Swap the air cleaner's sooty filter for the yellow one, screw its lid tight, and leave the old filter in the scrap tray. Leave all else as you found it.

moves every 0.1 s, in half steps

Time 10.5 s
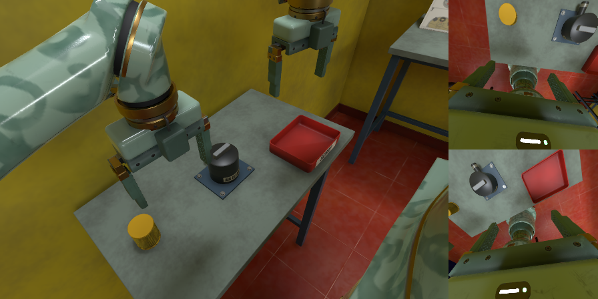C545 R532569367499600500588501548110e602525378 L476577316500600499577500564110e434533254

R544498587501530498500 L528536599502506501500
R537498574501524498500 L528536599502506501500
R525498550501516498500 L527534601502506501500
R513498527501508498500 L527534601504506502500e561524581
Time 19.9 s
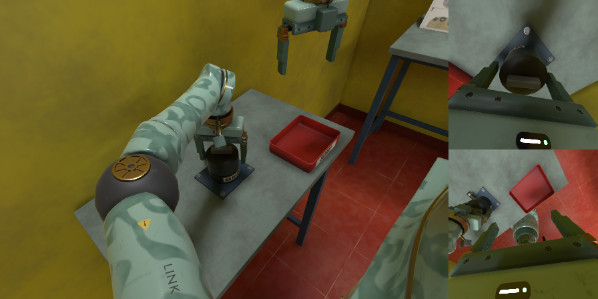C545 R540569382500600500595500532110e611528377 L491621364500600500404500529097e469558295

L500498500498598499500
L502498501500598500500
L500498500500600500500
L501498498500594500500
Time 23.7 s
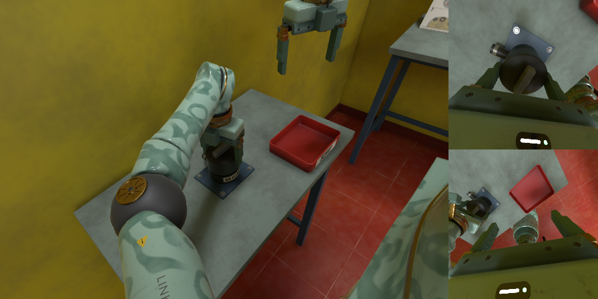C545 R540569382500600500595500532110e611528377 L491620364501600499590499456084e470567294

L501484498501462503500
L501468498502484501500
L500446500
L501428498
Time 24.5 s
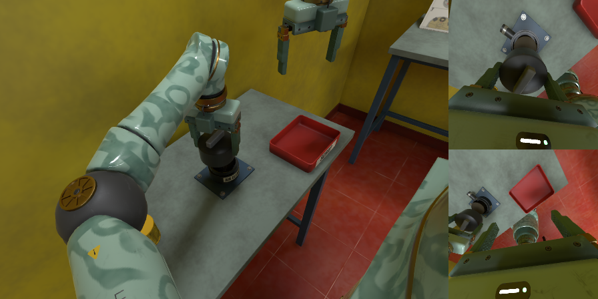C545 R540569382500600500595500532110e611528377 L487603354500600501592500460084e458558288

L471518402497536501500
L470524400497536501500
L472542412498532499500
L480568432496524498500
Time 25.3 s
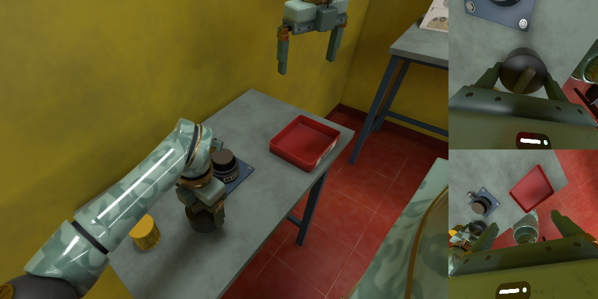C545 R540569382500600500595500532110e611528377 L479628329500600500574500432084e440574267

L501528498
L501510498
hold
L501504498500500500500
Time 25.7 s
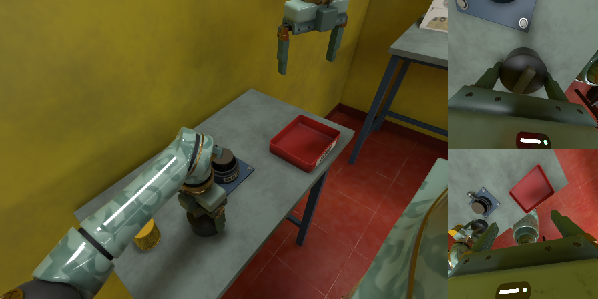C545 R540569382500600500595500532110e611528377 L479631329500600500574500432084e441576267

hold
L501504498500500500526
hold
hold
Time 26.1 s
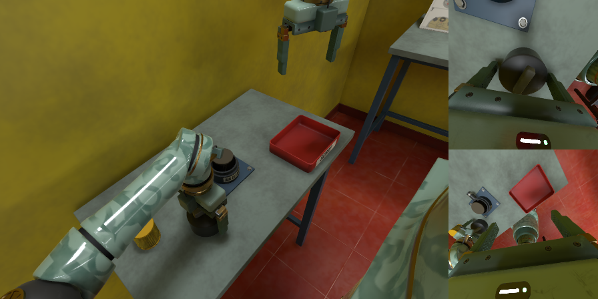C545 R540569382500600500595500532110e611528377 L479632329500600499574499432110e441577267

hold
hold
R493506496 L500486500
R478514490 L500466500
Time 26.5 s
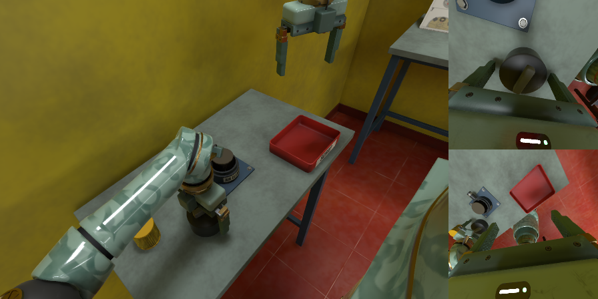C545 R538570382500600500595500532110e610528377 L479630329500600500574500432110e441576267

R457528483 L500438500
R437542478 L498410499
R424550473 L481414492500492500500
R420554471500500500500 L450436482500478500500
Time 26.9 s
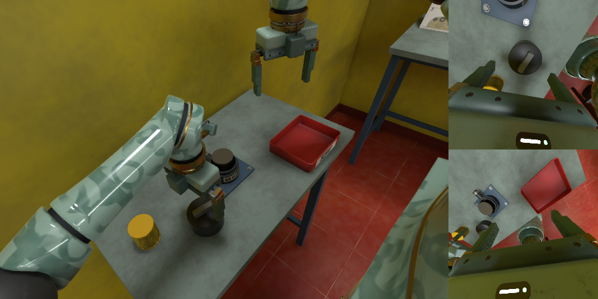C545 R526578377500600500595500532110e598530380 L477614329500600500575500434110e438566267

R417556469 L425464475500470500500
R417556469 L413488471500466500500
R419556470 L410500470500462500500e473510445
R419554470 L410504470500464500500
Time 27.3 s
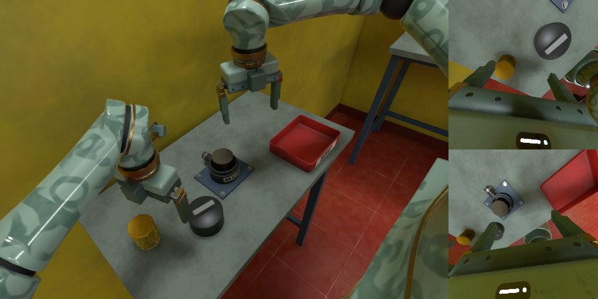C545 R506593370501600500595500532110e579535381 L456610322501600500591500459110e432565256

R420556471 L425502475499470502500
R426560474 L448500483499478502500
R447556481 L472500489500488500500
R470546488 L489500494
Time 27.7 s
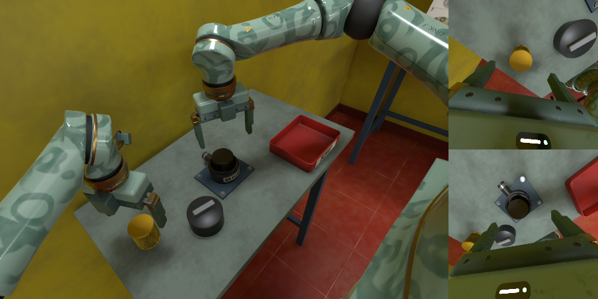C545 R492605365501600499595500533110e563542378 L446611319501600500596499472110e429565249

R488528496502500501500
R498510499
hold
hold
hold
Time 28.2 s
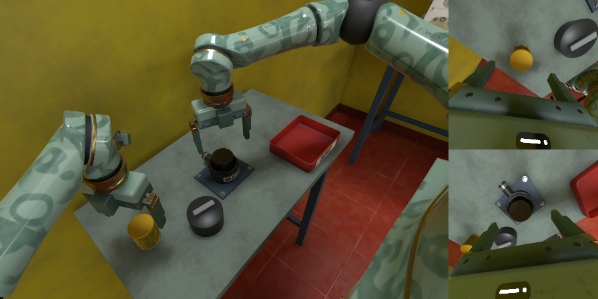C545 R491608364500600500595500533110e561544378 L446611319500600500596500472110e429565248

R496510500500500500470 L499510502500500500470
R494526499 L497526505
R493546501 L495546504
R493560501 L495558504
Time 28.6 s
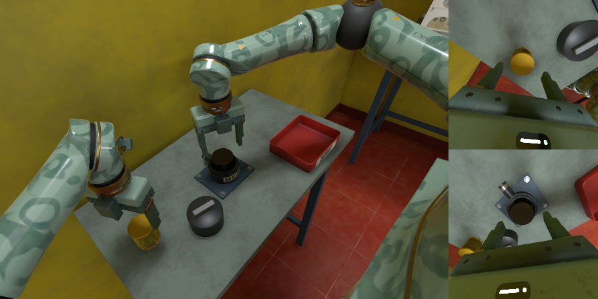C545 R490614364500600500595500533080e560547378 L445617320501600500596499472080e430568249

R496552500 L498550504
R498532499 L500532500
R501514498 L503514499
hold
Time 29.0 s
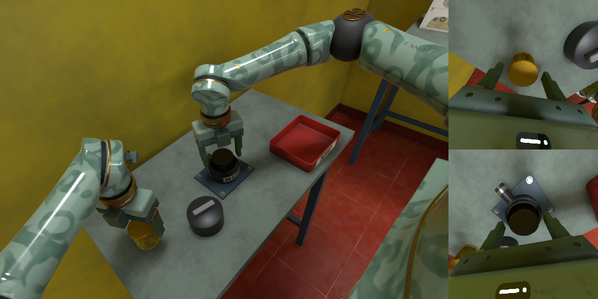C545 R489622364500600500595500533080e558552377 L445625320501600500596499472080e430573249

hold
hold
hold
R500500500500500500460 L501498498499500502460
R500500500500500500460 L501498498499500502460
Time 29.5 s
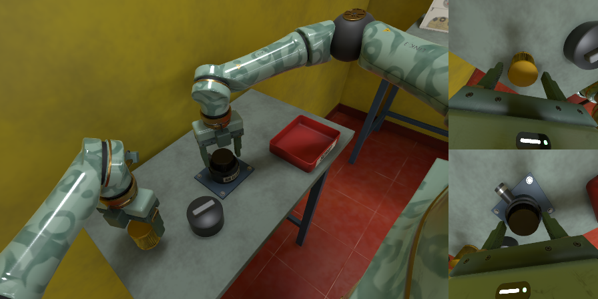C545 R489622364500600500595500533060e558552377 L445625320500600500596500472078e431573249

R501498498500500500460 L500498500500500500460
R501498498499500502490 L500500500500500500460
R501498498499500502490 L501500498502500501490
R501498498500500500490 L501500498502500501490
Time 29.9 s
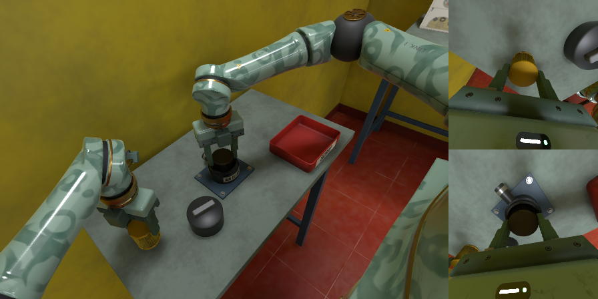C545 R489622364500600500595500532055e559552378 L445624320500600500596500472055e430573249

R501492498 L501490498500500500490
R501478498 L501470498
R501456498 L504442502
R501430498 L507412504
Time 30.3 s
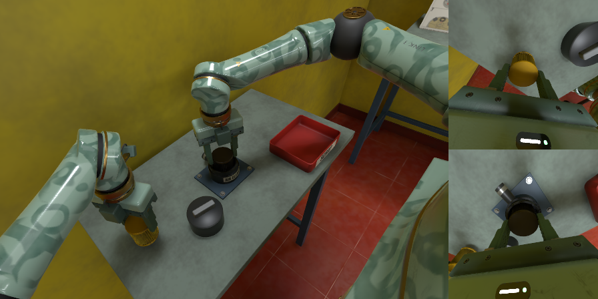C545 R489620365501600499595500533055e559550378 L445618321500600500596500472055e430569249

R507418499 L525410520
R519402503 L551436545
R544434515500500500500 L568468564
R574478526 L576488575
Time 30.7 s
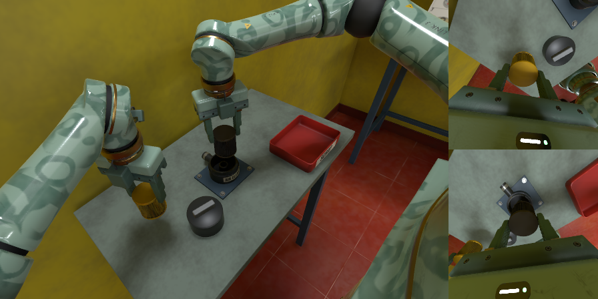C545 R493602366499600500595501533055e565540378 L454604329500600499596500472055e434560261

R594508532 L581500578
R597514534 L579502577
R599514535 L579502577
R597514534 L577502576
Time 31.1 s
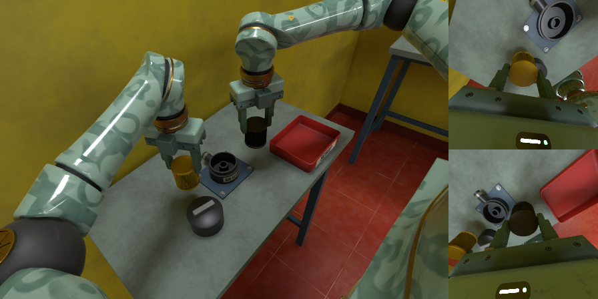C545 R514604374499600500595501533055e586541383 L472604346500600499596500472055e447560279

R598516532 L579502577
R600516533 L577504576
R598514532 L563512561
R596512533 L539524537
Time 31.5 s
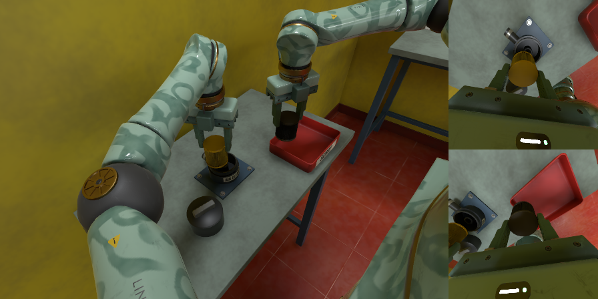C545 R536607381499600500595501533055e608544382 L489606362500600499596500472055e467559294

R579510527 L516524517
R556508519
R534506509
hold
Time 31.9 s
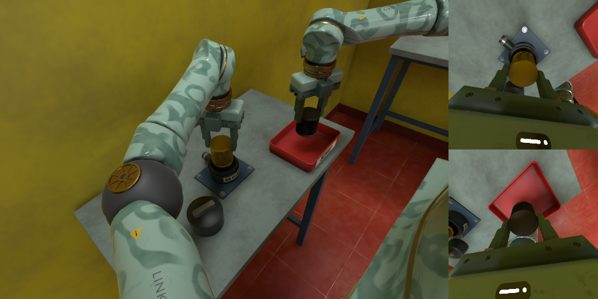C545 R548609386499600500595500533055e621547379 L491609364500600499596500472055e470560295

hold
R500498500
hold
hold
hold
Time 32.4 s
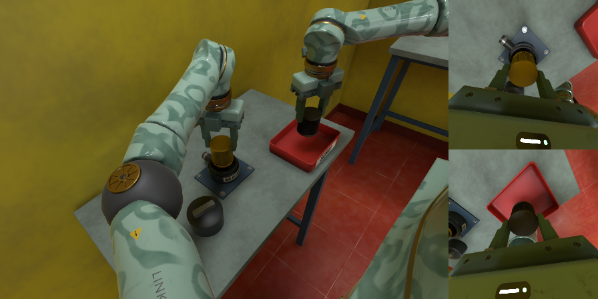C545 R549609386500600500595500533055e621547379 L491609364500600500596500472055e470560295

R499514502 L501510498502500501500
R500530504 L503522499
R500550504 L503526499
R501562503 L501522498
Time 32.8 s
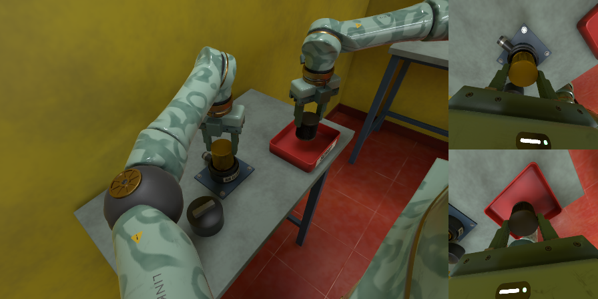C545 R549616387500600500595500533055e620549379 L491613364500600500596500472055e470563295

R502552501 L499522497
R500532500 L501526498
R500514500 L501530498
R500504500 L501538498
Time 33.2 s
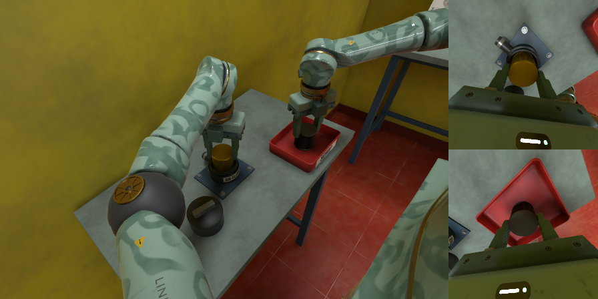C545 R549624387500600500595500533055e619552380 L491617364499600501596501472055e470566295

L501540498
L501536498
L501524498
hold
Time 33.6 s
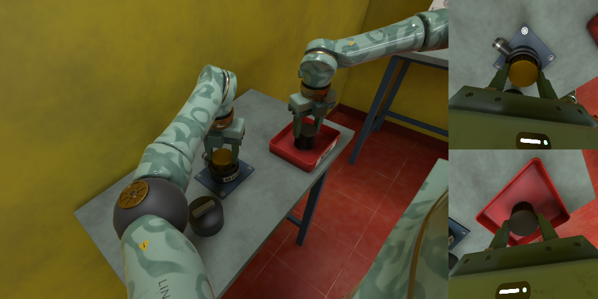C545 R549624387500600500595500533055e619552380 L491621365499600501596501472056e470568294

hold
R499502502 L502514496
R499504502 L501508498
R500502500 L501502498
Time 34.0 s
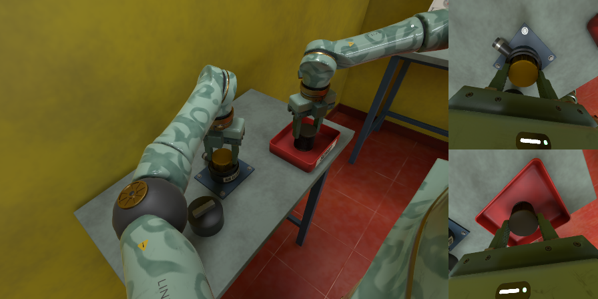C545 R549624387500600500595500533055e619552380 L491621365499600501596501472055e470568294

L501496498
hold
L501494498498500499500
hold
